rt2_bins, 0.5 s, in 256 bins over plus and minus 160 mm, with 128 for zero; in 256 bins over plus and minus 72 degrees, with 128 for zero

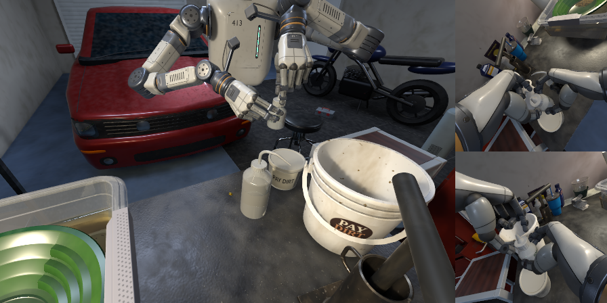R 417 27 268, 9 88 -47, 100 -8 5, 37, tips 14 19 124, 24 71 125, 6 73 125, -10 43 56, -22 42 51. L 420 35 315, -4 0 -100, -99 17 4, 29, tips 15 -16 124, 15 -78 125, 6 -43 74, -10 -40 66, -21 -39 59. Camera 913 -167 497, -81 11 -58, 12 99 2

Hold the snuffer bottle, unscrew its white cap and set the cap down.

0 128 128 128 128 128 128 197 128 128 128 128 128 128 128 128 128 128 128 128 128 128 128 128 128 122 129 129 76 178 128 128 128 128 128 128 128 128 128 128 128 128 128 128 128
